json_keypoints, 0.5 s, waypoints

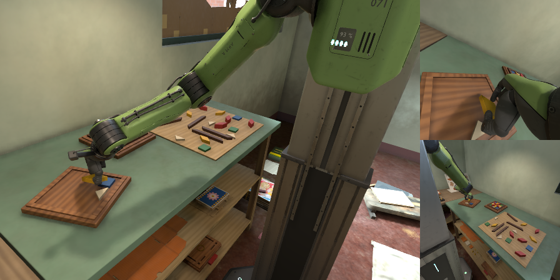R 347 -549 62, 2 -6 -100, -36 -93 4, 13, tips 17 27 107, 17 65 108, 6 44 64, -10 42 58. Base. Camera 724 74 572, -75 -46 -47, -56 82 9
{"arm": {"points": [344.0, -542.2, 181.5, 352.6, -533.8, 61.0, 341.0, -564.3, 62.5], "thumb": [17.4, 27.0, 107.2], "index": [17.4, 65.0, 108.2], "middle": [6.1, 44.5, 64.2], "ring": [-9.9, 42.0, 57.6]}, "base": [0.0, 0.0, 0.000]}

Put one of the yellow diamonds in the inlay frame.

{"arm": {"points": [346.1, -543.5, 165.0, 353.7, -538.4, 44.9, 346.7, -557.2, 45.4], "thumb": [17.7, 30.5, 105.4], "index": [18.5, 60.8, 106.7], "middle": [6.1, 44.6, 64.2], "ring": [-9.9, 41.2, 58.4]}}
